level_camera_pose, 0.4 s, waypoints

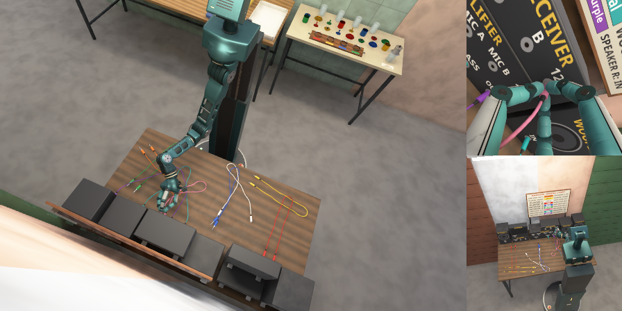R -211 1184 319, -24 28 -93, -88 -48 8, 6, tips 0 -10 150, 10 6 150, -11 6 151. Base. Camera 1374, 10 88 47, 99 -11 0
R447796330476528407412452508006t500500500i500500500m500500500 B500500500

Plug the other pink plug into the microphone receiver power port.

R446796328476528407412452508010t499515491i473492483m528488480
